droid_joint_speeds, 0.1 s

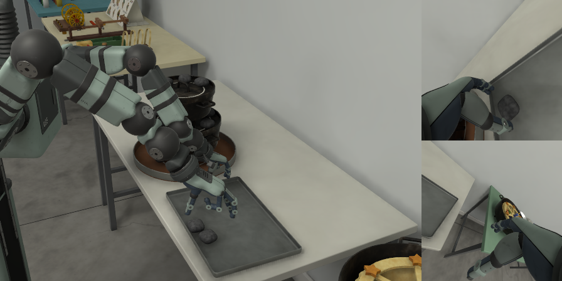R joints 145 24 4 103 11 -4 -23, 571 -299 1024, 0 -1 -100, 100 0 0, 81, tips 12 -10 103, 20 88 105, 5 89 105, -9 34 56. L joints 103 -12 7 78 34 -1 49, 584 194 803, 0 0 -100, -72 -69 0, 68, tips 12 1 104, 20 -79 105, 6 -80 105, -8 -33 56. Torso joints 756. Base. Camera 594 -1208 1675, -2 89 -46, 100 2 0

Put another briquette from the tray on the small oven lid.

[-0.01, 0.00, 0.00, -0.01, 0.00, -0.01, 0.00, 0.00, 0.000, 0.000, 0.000, 0.000, 0.000, 0.000, 0.000, 0.000, 0.000, 0.000, 0.000, 0.000, -0.23, 0.00, -0.06, -0.22, -0.01, 0.02, -0.02, 0.21, -0.001, -0.045, 0.001, 0.000, 0.032, 0.000, 0.001, 0.034, 0.001, 0.000, 0.000, 0.000, -0.001, 0.000, 0.000, 0.00]
